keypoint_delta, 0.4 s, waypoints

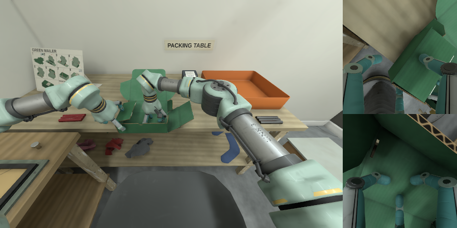R -97 455 440, -1 100 0, -100 -1 -2, 45, tips 0 -30 133, 27 16 133, -27 15 133. L -262 387 387, -1 90 44, 30 -41 86, 92, tips 0 54 146, 44 -26 147, -49 -29 146. Base. Head 0 42. Camera 458, 0 67 74, 100 0 0

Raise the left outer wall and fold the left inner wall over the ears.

R506402509524499501478500499t500489509i510504509m492506508 L500503502501501501497501492t500500501i503498500m501502501 B500500500 E501500
